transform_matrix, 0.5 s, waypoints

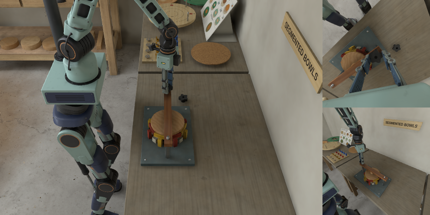R 387 16 173, 1 0 -100, 39 92 0, 42. Base. Camera 367 -1033 1042, -1 72 -69, 100 0 0
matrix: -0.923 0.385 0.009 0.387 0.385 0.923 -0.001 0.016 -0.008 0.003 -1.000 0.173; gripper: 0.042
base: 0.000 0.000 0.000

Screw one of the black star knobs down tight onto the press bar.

matrix: -0.916 0.402 0.009 0.386 0.402 0.916 -0.001 0.016 -0.009 0.002 -1.000 0.168; gripper: 0.031
